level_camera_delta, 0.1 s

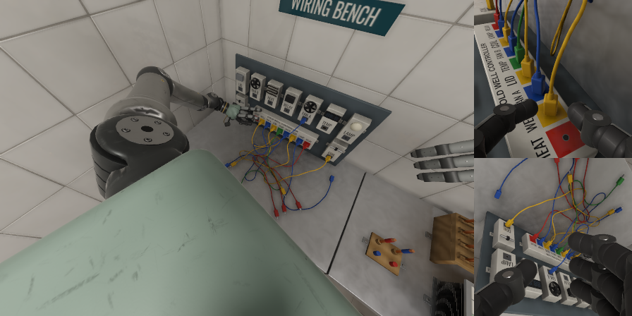R 391 273 161, -25 90 37, -96 -18 -20, 27, tips 0 -23 145, 23 21 146, 0 21 146, -23 21 146. L 76 619 630, 88 43 -20, -36 87 33, 25, tips 0 22 144, 23 -88 140, 0 -21 146, -23 -94 137. Base. Camera 1572, 0 84 54, 100 0 0

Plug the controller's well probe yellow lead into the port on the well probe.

R500500499500500500499t500500500i500500500m500500500r500500500 L485494483519512506502t500501501i500489492m500498501r500494495 B500500500
